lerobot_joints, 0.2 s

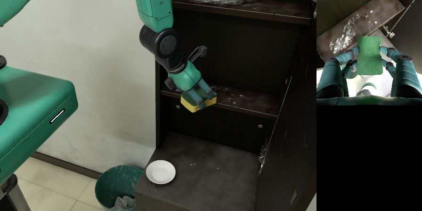R joints -57 50 120 3 -23 89, 363 455 912, 31 44 -84, 81 -58 0, 46, tips 18 -31 147, 18 31 147, -18 34 147, -18 -33 147. Torso joints 900. Camera 502 -217 1394, -29 74 -61, 93 37 0
{"j1.pos": -56.8, "j2.pos": 49.7, "j3.pos": 120.2, "j4.pos": 3.1, "j5.pos": -22.7, "j6.pos": 89.3, "grip.pos": 37, "thumb_x.pos": 18.4, "thumb_y.pos": -31.1, "thumb_z.pos": 146.7, "index_x.pos": 18.4, "index_y.pos": 31.3, "index_z.pos": 147.0, "middle_x.pos": -18.4, "middle_y.pos": 33.8, "middle_z.pos": 147.1, "ring_x.pos": -18.4, "ring_y.pos": -33.1, "ring_z.pos": 146.8, "t1.pos": 899.9}

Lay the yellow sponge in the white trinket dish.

{"j1.pos": -57.1, "j2.pos": 52.1, "j3.pos": 121.1, "j4.pos": 3.2, "j5.pos": -25.8, "j6.pos": 88.9, "grip.pos": 25, "thumb_x.pos": 18.4, "thumb_y.pos": -29.5, "thumb_z.pos": 146.4, "index_x.pos": 18.4, "index_y.pos": 28.9, "index_z.pos": 146.6, "middle_x.pos": -18.4, "middle_y.pos": 29.4, "middle_z.pos": 146.0, "ring_x.pos": -18.4, "ring_y.pos": -29.7, "ring_z.pos": 147.0, "t1.pos": 899.8}
